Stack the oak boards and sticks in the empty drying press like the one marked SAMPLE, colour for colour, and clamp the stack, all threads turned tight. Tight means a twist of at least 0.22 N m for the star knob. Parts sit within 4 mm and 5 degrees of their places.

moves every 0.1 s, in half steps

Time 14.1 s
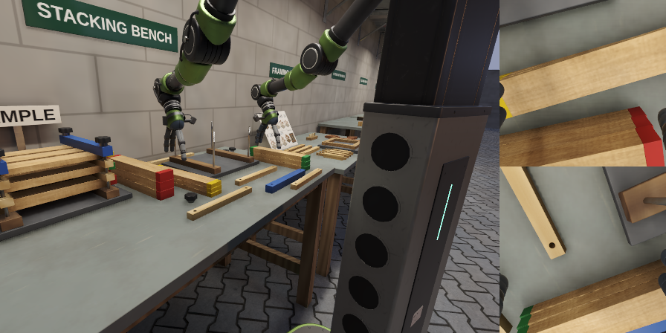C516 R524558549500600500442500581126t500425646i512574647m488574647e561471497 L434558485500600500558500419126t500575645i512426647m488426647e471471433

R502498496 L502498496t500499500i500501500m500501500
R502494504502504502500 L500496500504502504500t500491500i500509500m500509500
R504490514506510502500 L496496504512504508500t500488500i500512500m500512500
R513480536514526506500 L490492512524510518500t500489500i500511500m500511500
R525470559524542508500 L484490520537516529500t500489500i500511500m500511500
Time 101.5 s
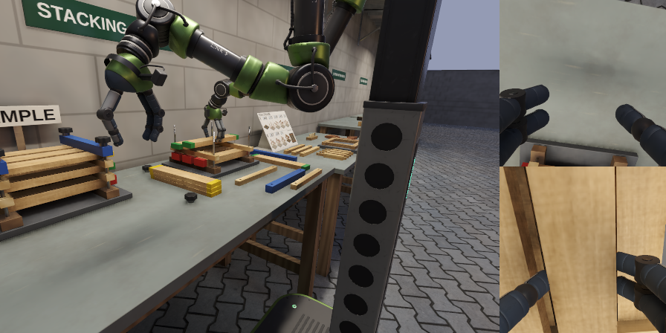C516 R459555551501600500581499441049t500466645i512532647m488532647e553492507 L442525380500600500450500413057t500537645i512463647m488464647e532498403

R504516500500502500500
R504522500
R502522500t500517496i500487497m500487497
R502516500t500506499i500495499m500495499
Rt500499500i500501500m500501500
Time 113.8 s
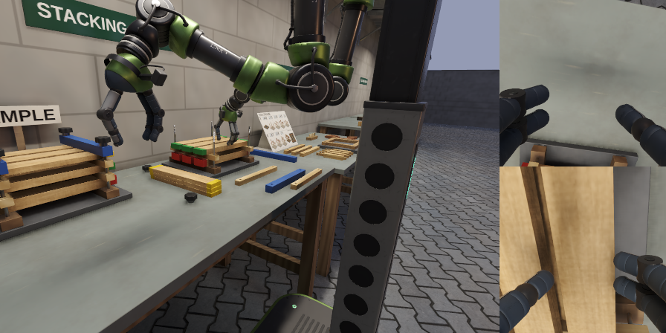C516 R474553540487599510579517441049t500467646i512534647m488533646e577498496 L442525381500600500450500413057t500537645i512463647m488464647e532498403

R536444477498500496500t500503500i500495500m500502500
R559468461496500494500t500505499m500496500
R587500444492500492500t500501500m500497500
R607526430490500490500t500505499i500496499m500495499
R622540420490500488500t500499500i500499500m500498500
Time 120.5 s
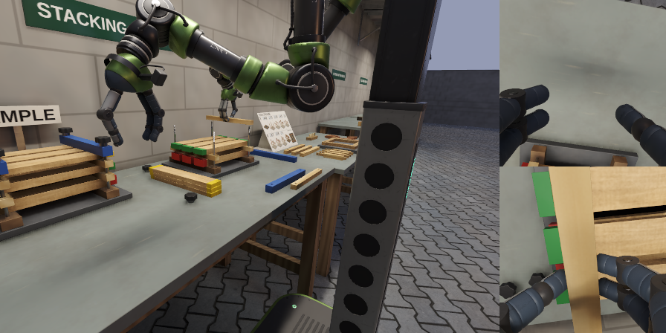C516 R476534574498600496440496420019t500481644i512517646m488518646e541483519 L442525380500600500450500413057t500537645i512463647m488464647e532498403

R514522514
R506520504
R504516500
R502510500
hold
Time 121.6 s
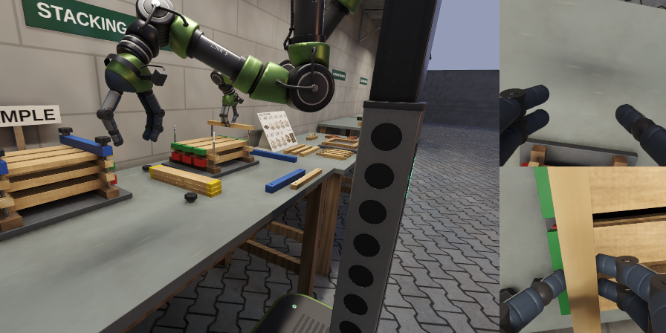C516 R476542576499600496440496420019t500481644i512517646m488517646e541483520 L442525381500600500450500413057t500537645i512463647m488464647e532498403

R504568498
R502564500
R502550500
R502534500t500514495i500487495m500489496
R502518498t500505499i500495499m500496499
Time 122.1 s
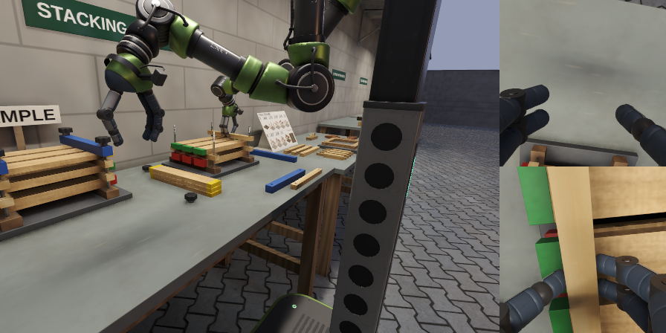C516 R476553576499600496440496420019t500480644i512517646m488517646e540482520 L442525381500600500450500413057t500537645i512463647m488464647e532498403

R504508498t500499500i500501500m500501500
Rt500498500i500502500m500502500
Rt500497500i500503500m500503500
Rt500496500i500504500m500504500
Rt500495500i500506500m500505500
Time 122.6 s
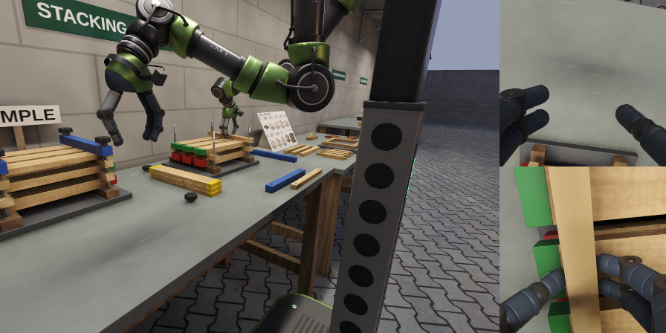C516 R477555575499600496440496420026t500477645i512520647m488521646e540482520 L442525380500600500450500413057t500537645i512463647m488464647e532498403

Rt500494501
Rt500494501m500503500
Rt500495501
R502500500t500495501
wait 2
R502488500 L508502510500502500500t500505501i500496500m500496500
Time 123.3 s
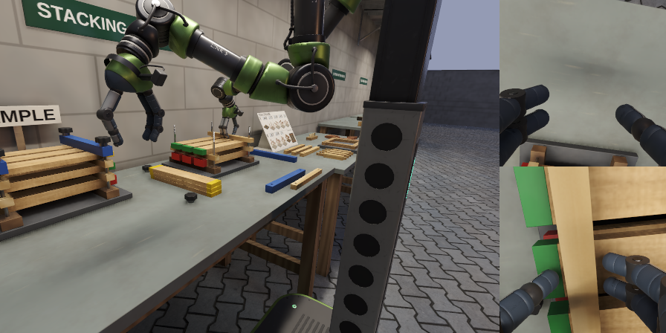C516 R476555575499600496440496420037t500471645i512525647m488525647e540482520 L442525380500600500450500413057t500537645i512463647m488464647e532498403

R504474500 L516506522500506500500t500513501i500488500m500487500
R508448500t500501500 L533514545500512500500t500519500i500481500m500481500
R518428500t500504500 L549524567500520500500
R546424501t500505500 L566534593500526500500
R578434500 L578540612500532500500t500503500
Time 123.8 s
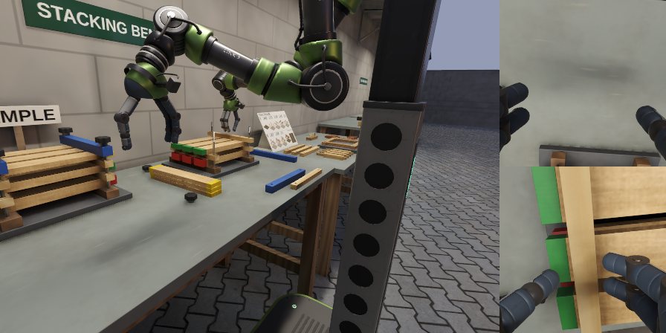C516 R479545576498600496440496420036t500472646i512525647m488525647e544485519 L449529391500600500442500419094t500556645i512445647m488445647e542496402

R614450498502502498500 L586542622502534500500
R638462499 L589544626502536500500m500499500
R652470499 L589546626502536500500
R658472499502502498500 L587546628502536500500
R658474499 L587548628502534500500
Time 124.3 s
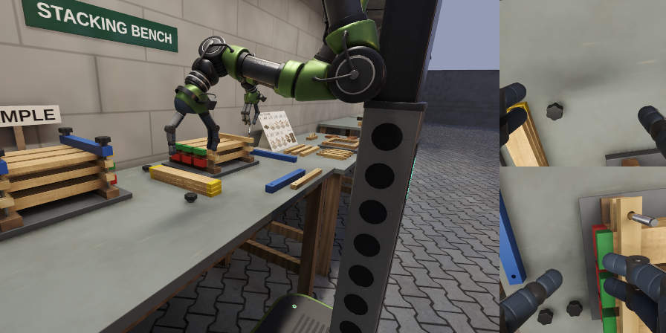C516 R506536576499600498440497420034t500474646i512525647m488525647e563494511 L467538417500600499423499436096t500557645i512444647m488444647e553491384

R658474499502504498500 L585548628502536500500
R658474499 L587548628502536498500
R658474499 L587546628502536498500
R660472497502502498500 L589546630502536498500
R660472499 L589546630502536498500
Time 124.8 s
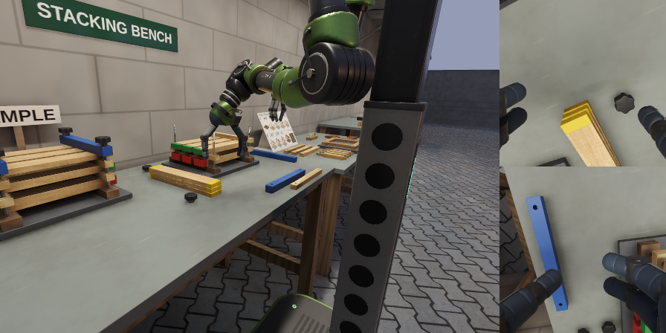C516 R536532576499600498438498421034t500474646i512525647m488525647e581498499 L482547441499600499410499456096t500557646i512444647m488444647e536493373

R658472499502504498500 L589546630502536498500
R654474499 L589546630502534498500
R640476497 L589546632502534498500
R620480496502502498500 L587546632502536498500
R590486498 L587546630502536498500
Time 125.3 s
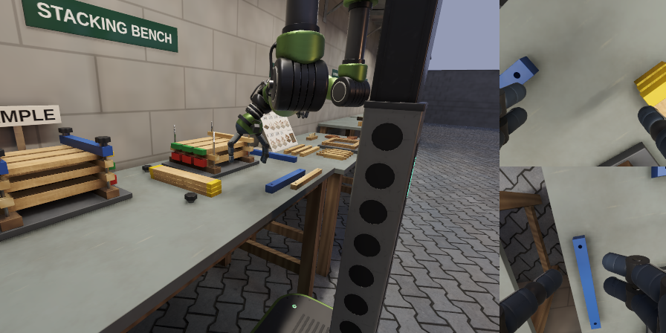C516 R570526576499600499437499423034t500474646i512525647m488525647e588498487 L502558471499600499402499482096t500557646i512444647m488444647e524497388

R562490499 L585544628502536498500
R534494499 L580540616500532498500
L568532599500526498500
L551524573500520498500
L533516549502514498500
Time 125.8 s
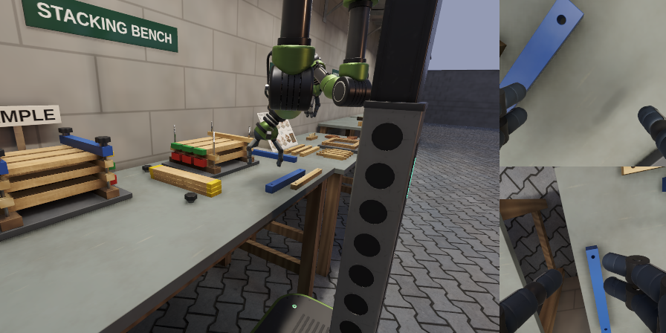C516 R578525576499600500436499423034t500474646i512525647m488525647e588498484 L517565493499600499400499503096t500557646i512444647m488444647e524498409

L518508524
hold
hold
hold
hold
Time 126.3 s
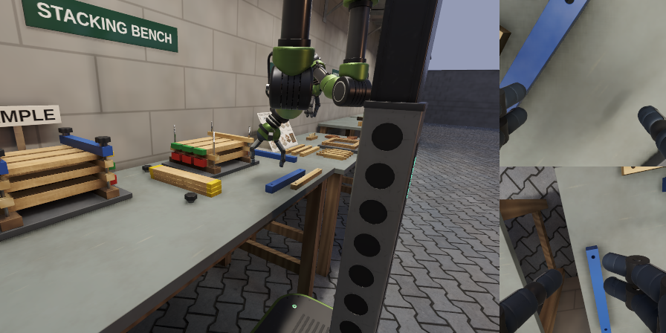C516 R578525576500600500436500423034t500474646i512525647m488525647e588498484 L520567498500600500400500508096t500557646i512444647m488444647e524498412

hold
hold
L500500496
L498500494
hold
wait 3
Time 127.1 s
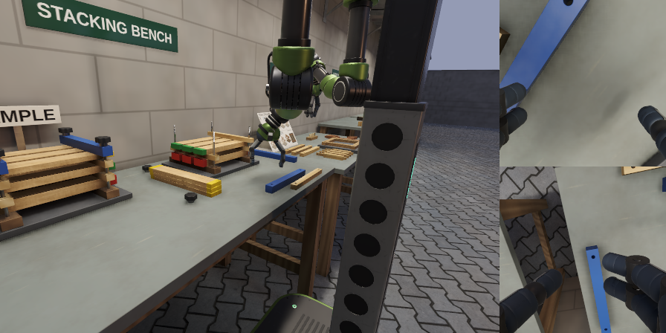C516 R578525576500600500436500423034t500474646i512525647m488525647e588498485 L519567497500600500400500508096t500557646i512444647m488444647e524498412

B499500497
B497499487
L502498498 B493498472
B490498457
B487498446
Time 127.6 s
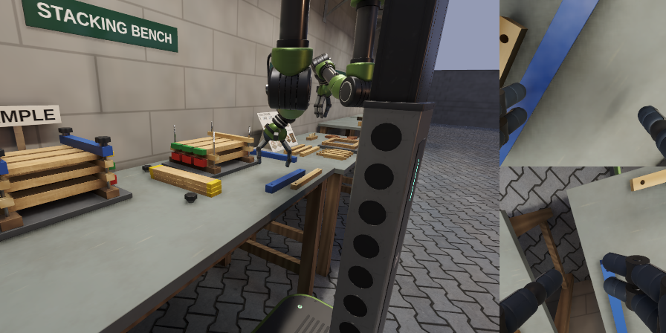C516 R590525575500600500431500428034t500474646i512525647m488525647e594498482 L526567500500600500401500515096t500557646i512444647m488444647e525498414

B485497437
B483496430
B483496427
B483497427
B483497430
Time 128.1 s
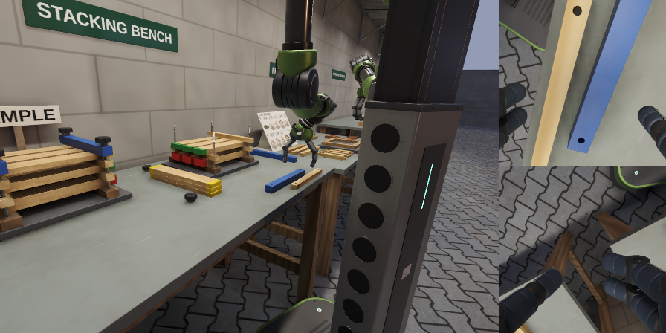C516 R634525561499600500415499448034t500474646i512525647m488525647e613498471 L553567505500600500408500540096t500557646i512444647m488444647e529498423

B485497437
B487498447
B490498459
B493499472
B498499487
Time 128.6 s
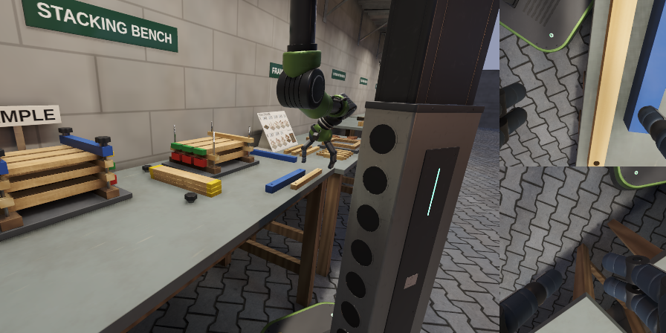C516 R662525544499600500406499465034t500474646i512525647m488525647e624498459 L571567504500600500417500556096t500557646i512444647m488444647e533498428

hold
hold
hold
hold
hold
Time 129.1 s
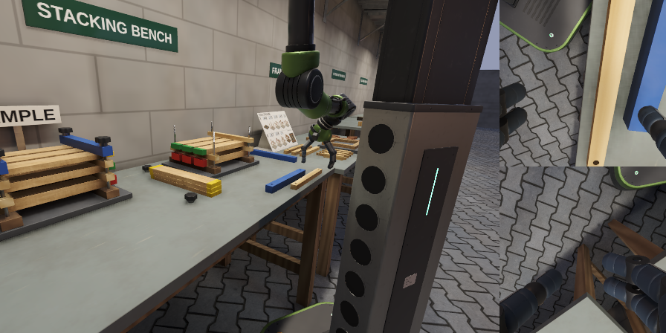C516 R661525545500600500406500465034t500474646i512525647m488525647e624498460 L571567505500600500417500556096t500557646i512444647m488444647e533498428

L502506496
L504516496
L504530498
L504540498
L502540498
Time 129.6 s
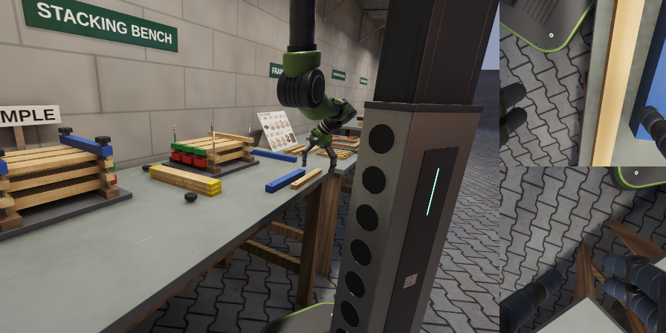C516 R661525544500600500406500465034t500474646i512525647m488525647e624498459 L572572505500600500417500556096t500557646i512444647m488444647e534498429

L500532498
L500518498
L500508498
hold
hold
hold
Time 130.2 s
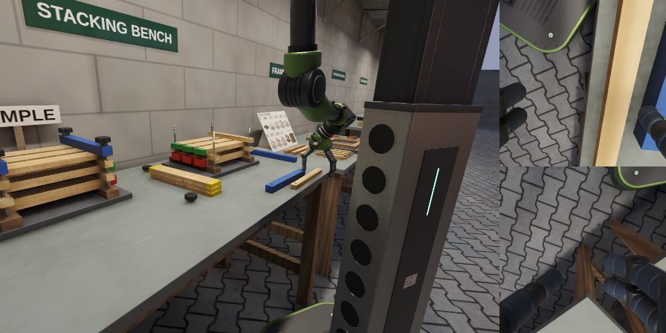C516 R661525544500600500406500465034t500474646i512525647m488525647e624498459 L572576505500600500417500556096t500557646i512444647m488444647e534498430

L498506500500502500500
L496516500
L496530500
L498540498
L498540498502500500500
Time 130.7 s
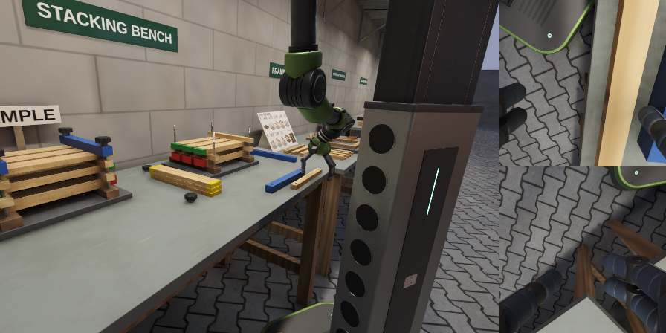C516 R661525544500600500406500465034t500474646i512525647m488525647e624498459 L572581505500600500418500557096t500557646i512444647m488444647e535498431

L498534498t500497500i500502500m500502500
L500520498t500494500i500504500m500504500
Lt500497500i500503500m500503500
L502502496t500497500m500502500
L502500496t500489500i500508500m500508500
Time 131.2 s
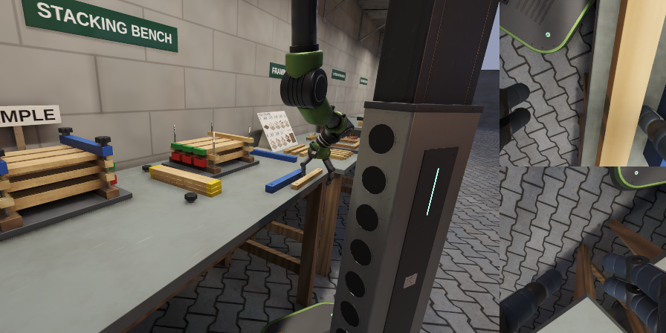C516 R661525544500600500406500465034t500474646i512525647m488525647e624498459 L572585505500600500418500557090t500553645i512447647m488447647e536497432

L504500494t500482499i500514500m500514500
Lt500480499i500516500m500516500
L500498498t500483498i500515499m500515499
L496498500t500506501i500499500m500499500
L494498502t500511501m500494500
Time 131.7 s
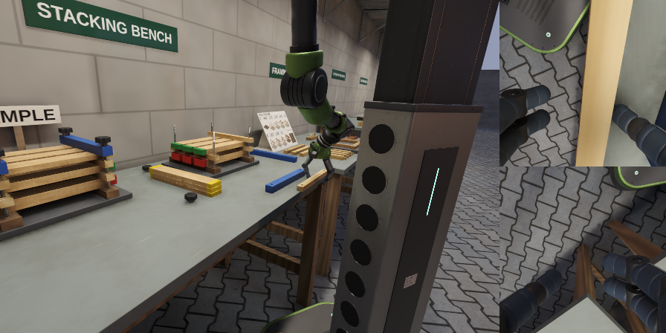C516 R661525544500600500406500465034t500474646i512525647m488525647e624498459 L572585505500600500418500557057t500536645i512462647m488463646e536497432

L492498502t500507501i500498500m500498500
L492500502t500501500i500499500m500499500
L492500502t500497500i500503500m500503500
L494500502t500494500i500504500m500504500
L494498502t500497500i500503500m500503500
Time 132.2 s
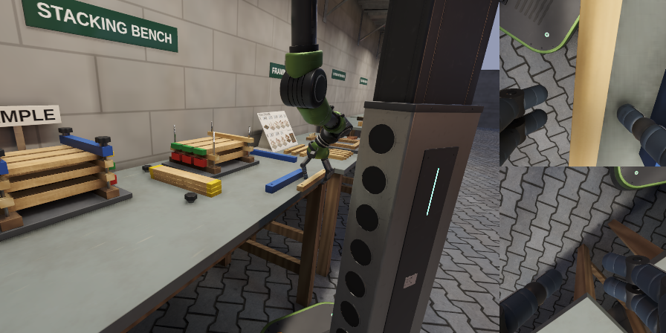C516 R661525544500600500406500465034t500474646i512525647m488525647e624498459 L571585506500600500418500557058t500537646i512463647m488463646e536497432

L492498502t500496500i500503500m500503500
L492498504t500490498i500508499m500508499
L492498502t500499500i500501500m500501500
L492498502t500493499i500506499m500506499
L494498502t500499501i500503501m500503501
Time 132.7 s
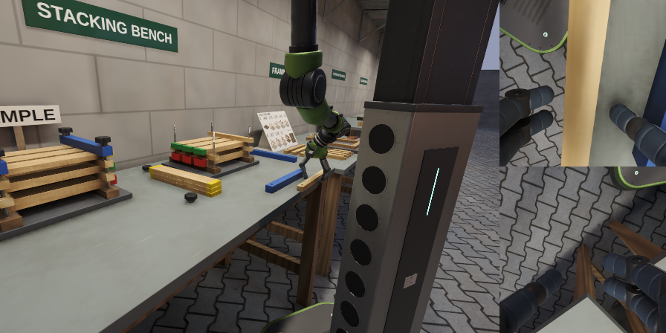C516 R661525544500600500406500465034t500474646i512525647m488525647e624498459 L569584507500600500418500557045t500531645i512469646m488468646e536497432

L494500502t500497500i500503500m500503500
L494500504t500490498i500508499m500508499
L492500504t500495500i500505500m500505500
L492498504i500504501
L492498502t500498502i500504501m500503501
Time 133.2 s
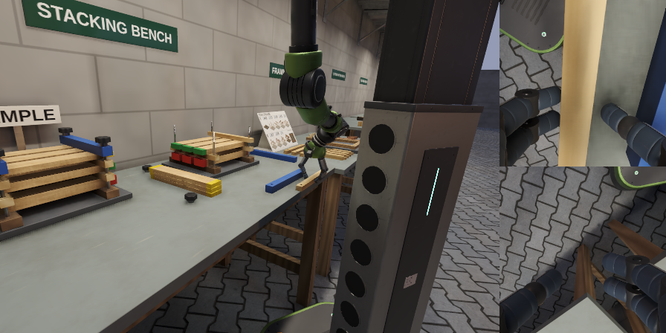C516 R661525544500600500406500465034t500474646i512525647m488525647e624498459 L568585508500600500418500557033t500524645i512475647m488474646e535497432

L492498502t500496501i500505500m500504501
L492500502t500495500i500506499m500505500
Lt500494500i500506500m500506500
Lt500494500i500506500m500506500
Lt500499500i500500499m500502500
Lt500491496i500506497m500506497
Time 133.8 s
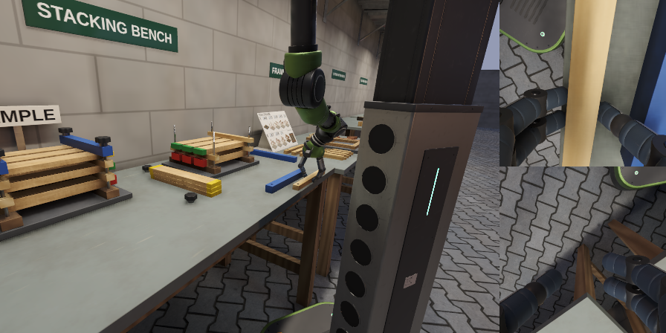C516 R661525544500600500406500465034t500474646i512525647m488525647e624498459 L567584509500600500418500557022t500519646i512480647m488480647e535497432

Lt500484492i500513495m500512495
Lt500478490i500517494m500517494
L500498498t500480491m500517494
Lt500481492i500517494
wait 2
L500486498
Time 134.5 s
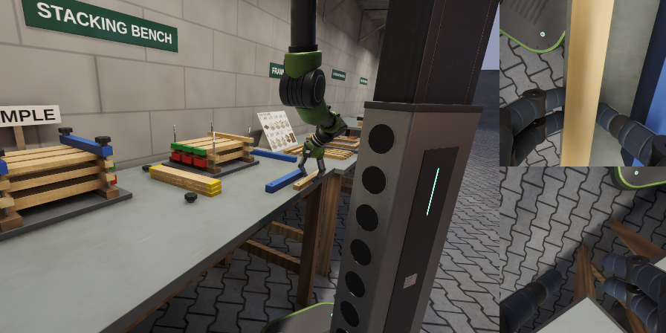C516 R661525544500600500406500465034t500474646i512525647m488525647e624498459 L567585509500600500418500557019t500517645i512480646m488480646e535497432

L498468498
L490440496500496500500
L474420495500490500500
L440416493500478500500
L408422490500466500500
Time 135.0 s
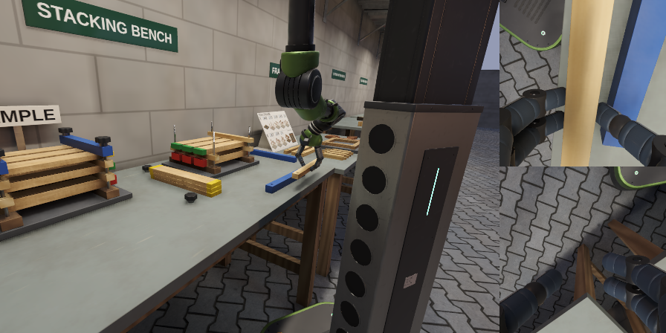C516 R661525544500600500406500465034t500474646i512525647m488525647e624498459 L561571508500600500414500550019t500517645i512480646m488480646e532498428

L378430489498456500500
L362434491500450498500
L354436495500446498500
L352438499500444500500
L352438505500444500500
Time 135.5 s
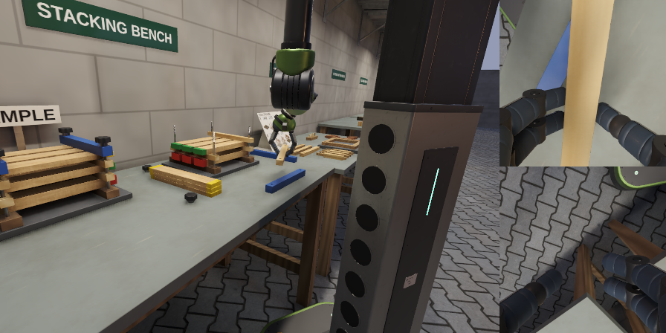C516 R661525544500600500406500465034t500474646i512525647m488525647e624498459 L532558508502600500401502516019t500517645i512480646m488480646e527498421

L352440511500444500500
L350440517500444500500
L350440521500444502500
L351438527500446502500
L351438531500446500500
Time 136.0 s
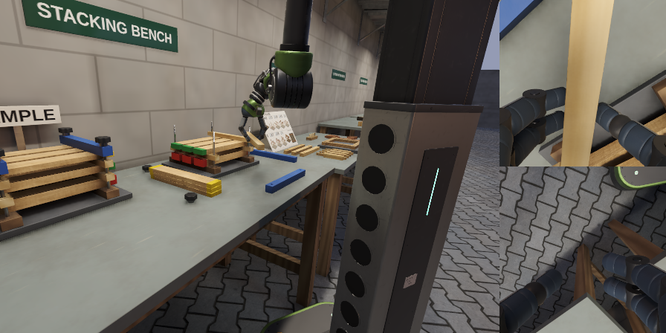C516 R661525544500600500406500465034t500474646i512525647m488525647e624498459 L501545512502600501403503476019t500517645i512480646m488480646e526498428

L353440537502446500500
L353440541504446502500
L355440545510448504500
L357442549516450506500
L361442551520450508500
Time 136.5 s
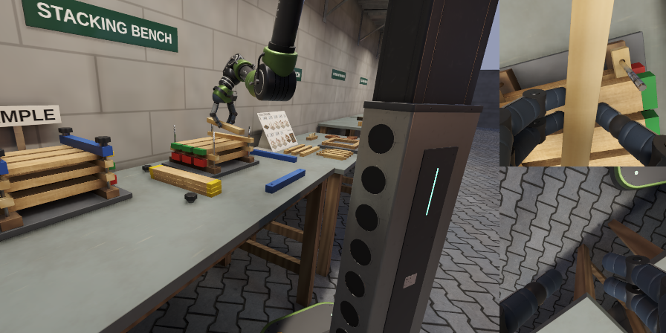C516 R661525544500600500406500465034t500474646i512525647m488525647e624498459 L471533521500600508419505442019t500517645i512481646m488480646e518494446

L365444553520452508500
L379452550510456504500
L395466546498462498500
L421494538486472490500
L443522529480480486500
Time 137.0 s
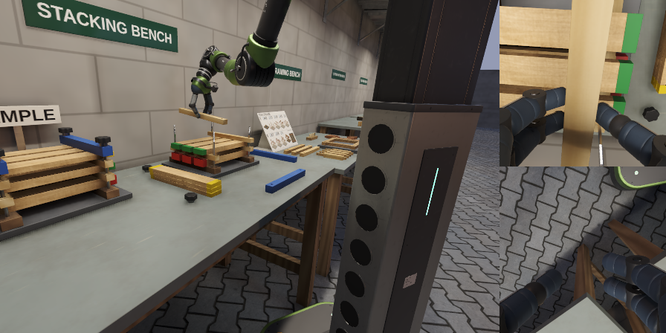C516 R661525544500600500406500465034t500474646i512525647m488525647e624498459 L449526531497599510437506422019t500517645i512481646m488480646e503484464

L468538513484488488500
L486538504
L496526498
hold
hold
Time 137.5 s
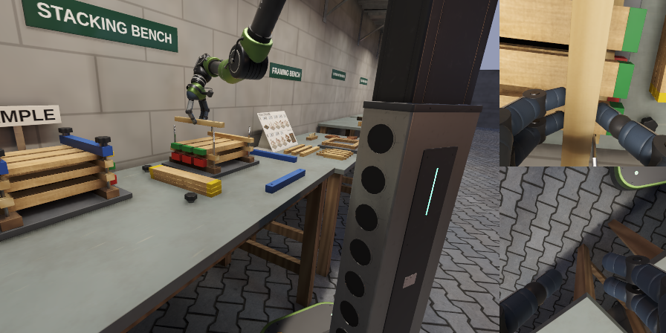C516 R661525544500600500406500465034t500474646i512525647m488525647e624498459 L445533533502600503442504419019t500517645i512481646m488480646e498479470

Lt500482492m500518493
hold
hold
hold
hold
L504496496
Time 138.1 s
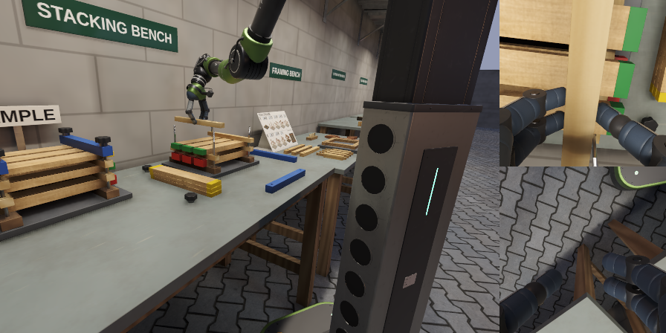C516 R661525544500600500406500465034t500474646i512525647m488525647e624498459 L445533533502600504442504419019t500517645i512481646m488480646e498479470

hold
hold
hold
hold
L492498490
L484500478
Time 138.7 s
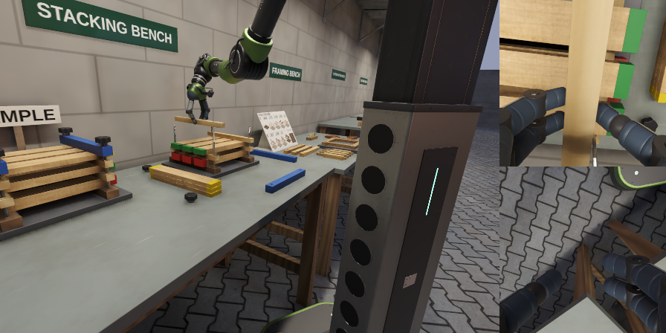C516 R661525544500600500406500465034t500474646i512525647m488525647e624498459 L445533533502600504442504419019t500517645i512481646m488480646e498479470

L477504468498500498500
L473510463
L481518472
L488524482
L496522492
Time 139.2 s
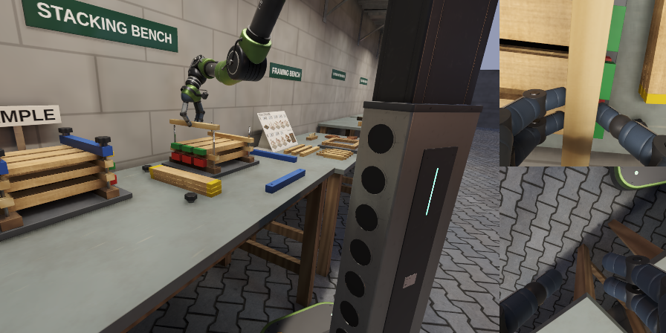C516 R661525544500600500406500465034t500474646i512525647m488525647e624498459 L441536527503600503442504419019t500517645i512481646m488480646e497480467

L500516496
L502510498
hold
hold
hold
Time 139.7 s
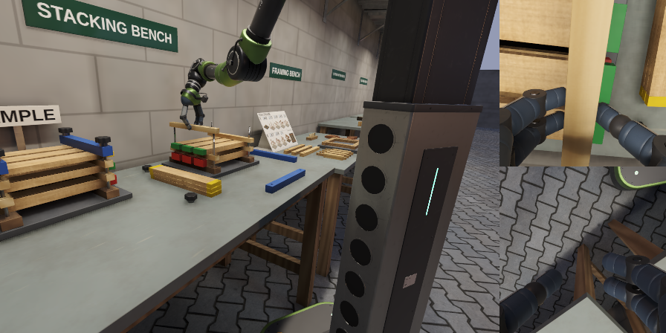C516 R661525544500600500406500465034t500474646i512525647m488525647e624498459 L441539527503600503442504419019t500517645i512481646m488480646e497480467

L500508498
L500520498
L500542498
L502560498
L502568498
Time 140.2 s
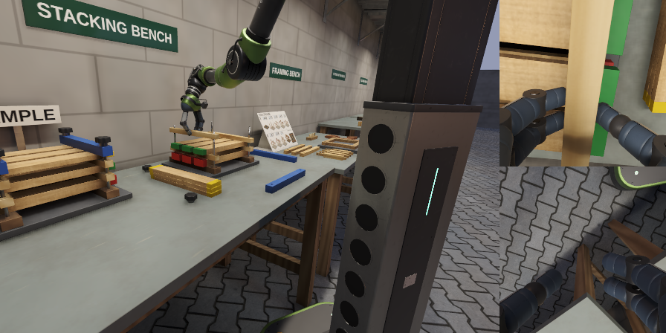C516 R661525544500600500406500465034t500474646i512525647m488525647e624498459 L441546527503600502442504419019t500517645i512481646m488480646e496480468

L502564498
L500550498
L500534498t500487495i500513495m500514495
L500518498t500495499i500505499m500505499
Lt500501500i500499500m500499500
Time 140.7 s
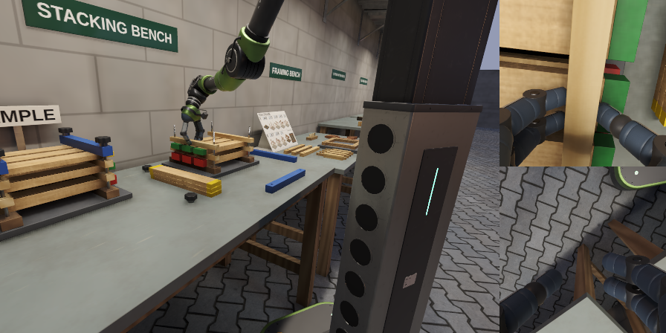C516 R661525544500600500406500465034t500474646i512525647m488525647e624498459 L441555527503600502442504419021t500518645i512480646m488480647e495479469

Lt500502500i500498500m500498500
Lt500503500i500497500m500497500
Lt500504500i500496500m500496500
Lt500508500i500495500m500496500
Lt500509501i500497500
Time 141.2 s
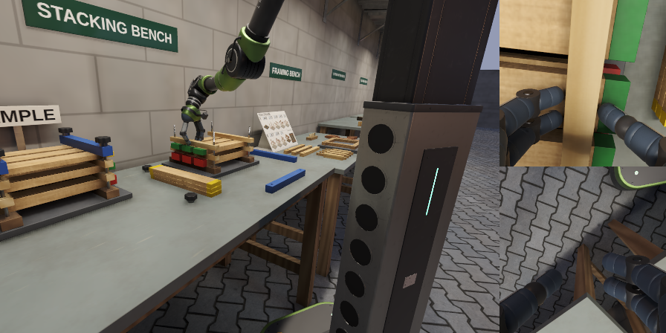C516 R661525544500600500406500465034t500474646i512525647m488525647e624498459 L441555527503600503442504419030t500522645i512475647m488475647e495479469

Lt500508501i500499500m500499500
Lt500506501
Lt500505501
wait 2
L500490498
L500476496t500507500i500495500m500495500
